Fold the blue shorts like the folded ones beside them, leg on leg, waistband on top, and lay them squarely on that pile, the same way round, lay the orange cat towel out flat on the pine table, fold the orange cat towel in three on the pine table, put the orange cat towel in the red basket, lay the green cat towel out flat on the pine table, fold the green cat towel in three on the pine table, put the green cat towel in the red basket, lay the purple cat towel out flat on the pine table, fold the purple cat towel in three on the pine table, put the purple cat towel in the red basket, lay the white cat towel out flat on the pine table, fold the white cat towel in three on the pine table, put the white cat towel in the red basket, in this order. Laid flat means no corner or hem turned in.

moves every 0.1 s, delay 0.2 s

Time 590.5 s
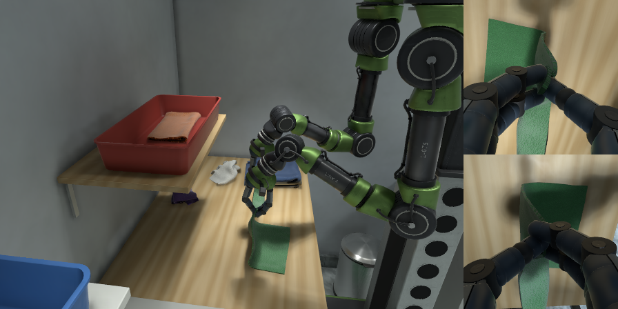C526 R529646503504600499600496496000t500499644i512498644m488505647e621622527 L521647452494600501401494511000t500508645i512497647m488497646e614621411

R506478499 L502476498499500496500
R504484500501500502500 L502483499
R503490500 L501490499
hold
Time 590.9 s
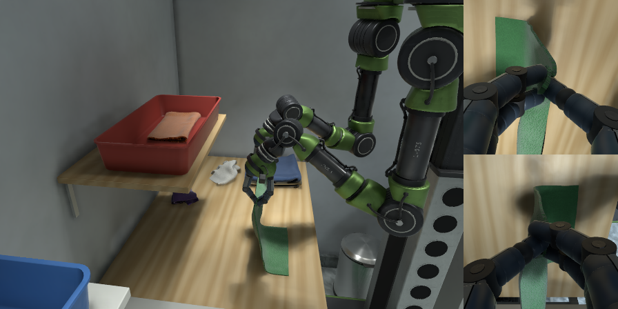C526 R531637503500600499600500497000t500499644i512498644m488505647e621622527 L521637451499600500401499511000t500508645i512497647m488497646e608622414

hold
hold
hold
hold
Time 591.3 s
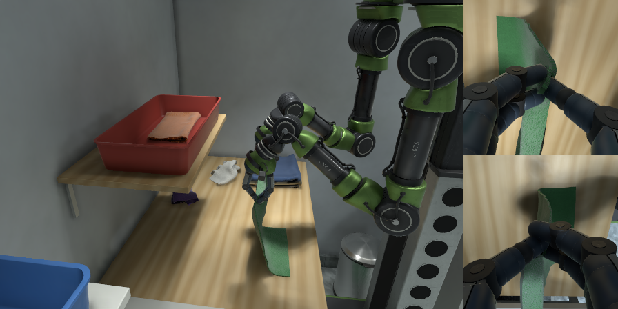C526 R531636503500600500600500497000t500499644i512498644m488505647e621622527 L521636451500600500401500511000t500508645i512497647m488497646e606622415

hold
hold
R501500499
hold
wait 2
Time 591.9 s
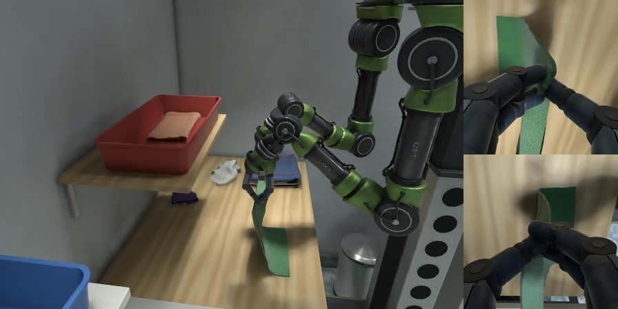C526 R531636503500600500600500497000t500499644i512498644m488505647e621622527 L521636451500600500401500511000t500508645i512497647m488497646e606622415

R496502500 L498503499
R490505499500500501500 L494507497
R481510498 L487513495501500501500
R475513497500500502500 L482517493501499502500
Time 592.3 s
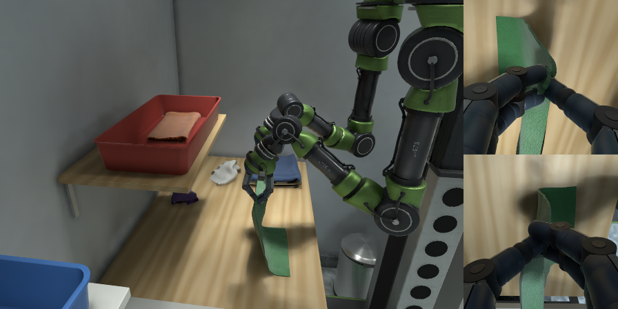C526 R531636503500600500600500497000t500499644i512498644m488505647e620622527 L521636451500600500401500511000t500508645i512497647m488497646e606622415

R471516498500500502500 L480520493
R471518498500500503500 L479522493500500503500
R471519499500500503500 L479523494500500503500
R472520499500500503500 L479523496500500503500
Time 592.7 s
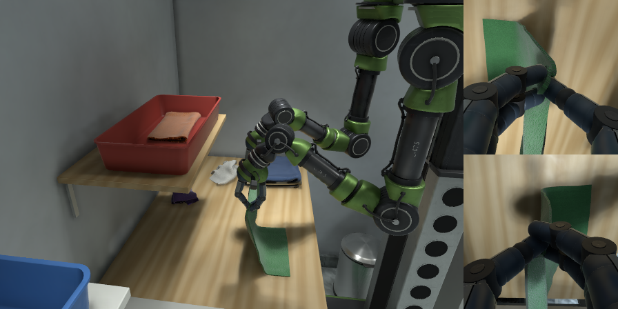C526 R520642502498600500600502497000t500499644i512498644m488505647e615622525 L514643448498600501401498510000t500508645i512497647m488497646e605622416

R472521500501500503500 L478523498
R473522501 L478523500500500502500
R474523502500500502500 L477524501500500502500
R475523503500500503500 L476524501501500503500
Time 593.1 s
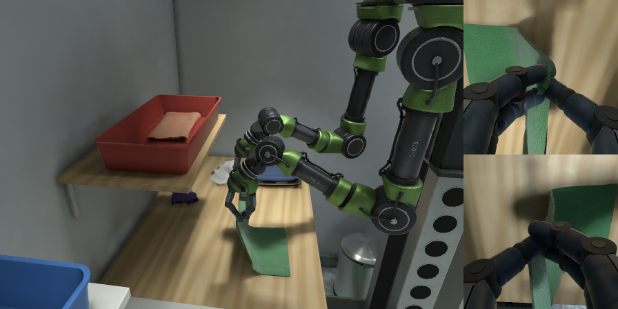C526 R512648501496600501600505497000t500499644i512498644m488505647e611622524 L507651447496600501401496510000t500508645i512497647m488497646e604622416

R476524503 L476524502
R477525502 L476523502
R478527502500500502500 L477524502500500502500
R479528502500500503500 L478525502500500503500
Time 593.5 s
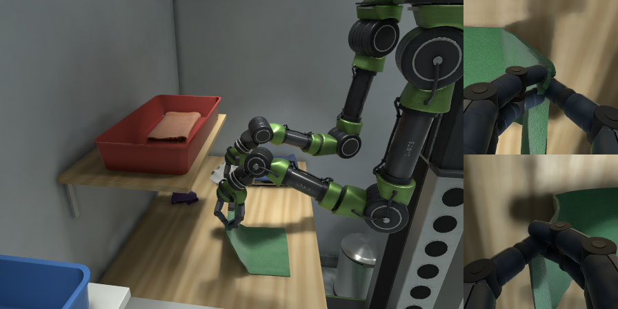C526 R502658502493600501600507497000t500499644i512498644m488505647e605621522 L497660448494600502401494510000t500508645i512497647m488497646e598622418

R481529502501500504500 L480527502500500504500
R483530502501500505500 L482528502501500505500
R486531502501500507500 L485529502501500507500
R491531501501500509500 L490530501501500509500
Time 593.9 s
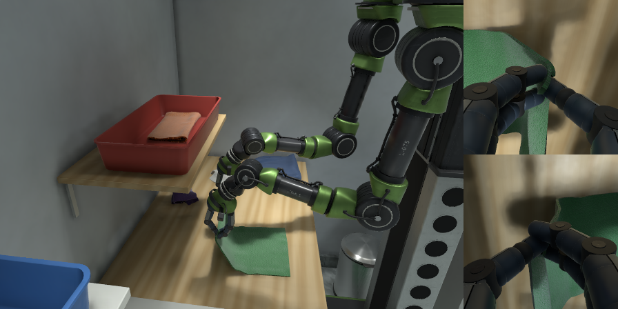C526 R495667503491600501600509497000t500499644i512498644m488505647e602620522 L490668448491600501401491510000t500508645i512497647m488497646e595621419

R503530500502500512500 L501529500501500512500
R515528499502500514500 L512527499502500514500
R525525498502500515500 L522523498502500515500
R530523498502500516500 L527521497502500515500
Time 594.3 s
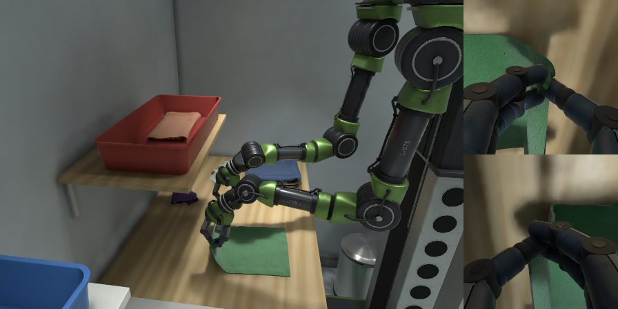C526 R492677503480598503598520497000t500499644i512498644m488505647e603621522 L487678449481598503402480510000t500508645i512497647m488497646e596621419

R532521497502500515500 L528520497502500515500
R531521497502500514500 L528520497502500514500
R530521497502500513500 L527519497502500513500
R528520497502500512500 L526518498502500513500
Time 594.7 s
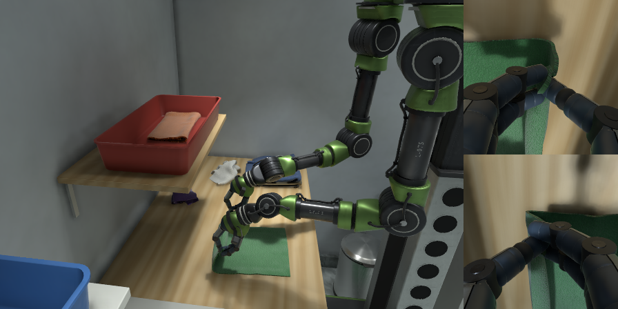C526 R502685502463593505593537497000t500499644i512498644m488505647e617622526 L495686448464593505407464509000t500508645i512497647m488497646e609622414

R527518497502499512500 L525518498502501512500
R525517497502499512500 L524516498502501512500
R522514498501499510500 L520513499502501510500
R516510498501500508500 L515509499502500508500
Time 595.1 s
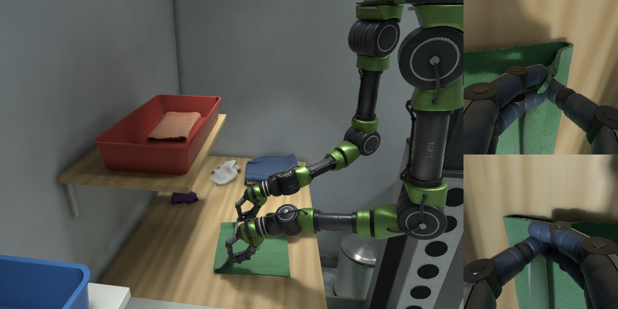C526 R511692501451587507587549498000t500499644i512498644m488505647e626621530 L503692447451587506413450508000t500508645i512497647m488497646e618620410

R510506499500500505500 L509505500501500505500
R505503499500500503500 L504502500501500503500
hold
hold
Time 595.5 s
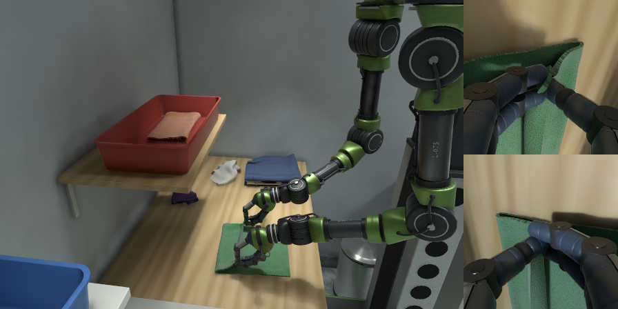C526 R516695501444582507582557499000t500499644i512498644m488505647e630621532 L508695447444582508418444508000t500508645i512497647m488497646e622619407

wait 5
L500499500
hold
hold
hold
R502500500 L502500500
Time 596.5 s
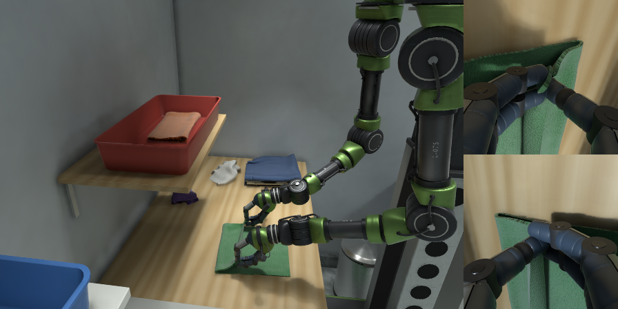C526 R516696501443582507582557499000t500499644i512498644m488505647e630621532 L508696447443582508418443508000t500508645i512497647m488497646e622619407

R504501500 L504501499
R507502500 L506502498
R509503500 L507503498
R510503500 L507503498
R509503501 L507503498
R507502501 L506502498
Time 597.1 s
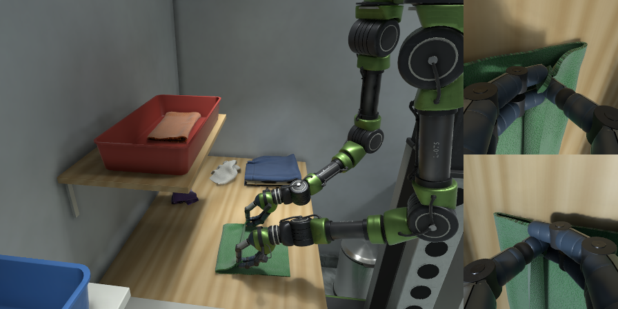C526 R518696501443582507582557499000t500499644i512498644m488505647e631621533 L509696447443582508418443508000t500508645i512497647m488497646e623619407

R506502501 L505502499
R504501500 L503501499
hold
hold
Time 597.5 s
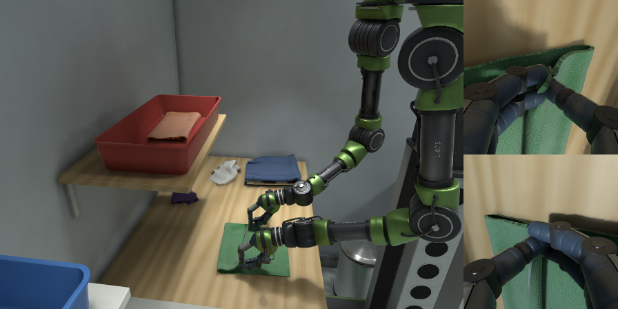C526 R520697501443582507582557499000t500499644i512498644m488505647e632620534 L511697446443582508418443508000t500508645i512497647m488497646e624619406

hold
Rt500524483i500485490m500476486 Lt500473482i500523486m500519488
Rt500507494i500500497m500492494 L500499501t500488492i500507494m500505495
Rt500486501i500517502m500510499 Lt500508499i500488499m500487500
Rt500478502i500523503m500516500 Lt500515501i500483500m500481501
R500500499t500475503i500520503m500519501 L501500500t500517502i500480500m500480502
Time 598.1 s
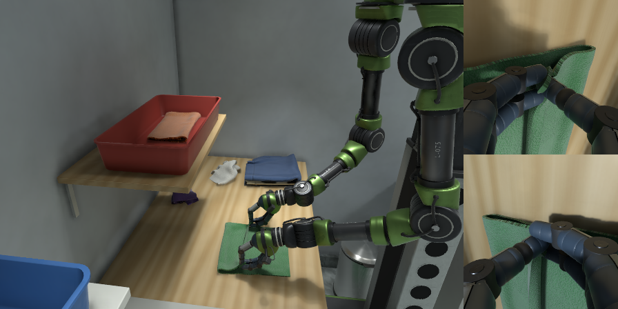C526 R521698501443582507582557499000t500499643i512501644m488506646e632620534 L512697446443582508418443508000t500508644i512496646m488496645e624619406

Lt500513502i500487501
R500499499t500495500m500505500 Lt500505500i500495500m500496500
Rt500501500m500500499 Lt500500501
Rm500498500 Lt500498500m500502500
